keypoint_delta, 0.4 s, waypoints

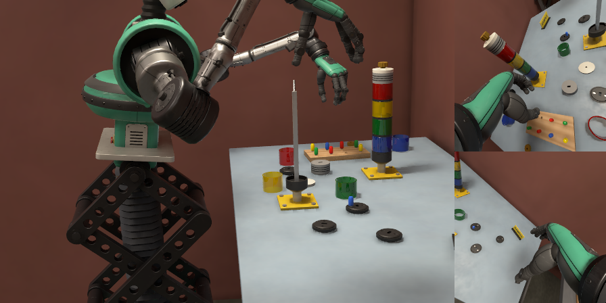R 187 155 1205, 0 100 0, 99 0 13, 96, tips 15 -12 123, 21 106 124, 4 106 125, -13 107 122, -28 104 102. L 304 370 1874, 0 100 0, -60 0 80, 42, tips 15 -18 124, 23 -75 126, 6 -76 125, -10 -40 66, -21 -39 60. Base. Camera 580, -1 27 96, 100 6 0

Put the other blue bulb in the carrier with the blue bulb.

R500500500t500500500i500500500r500500500 L503638599497499503502499496t500501500i500500499r500500500l500500500
